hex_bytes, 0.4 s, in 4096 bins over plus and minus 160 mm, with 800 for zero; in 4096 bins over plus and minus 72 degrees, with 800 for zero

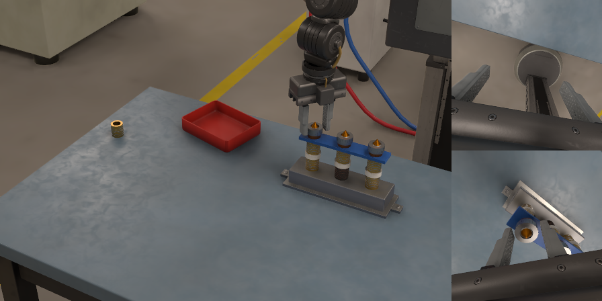R 184 851 1373, 0 100 0, 94 0 35, 42. L 642 734 1357, 0 100 0, -89 0 46, 110. Base. Camera 1851, 0 55 83, 100 1 0

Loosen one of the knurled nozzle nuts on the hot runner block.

8078007FE8047FBC28C558048007FF800800800000800800800
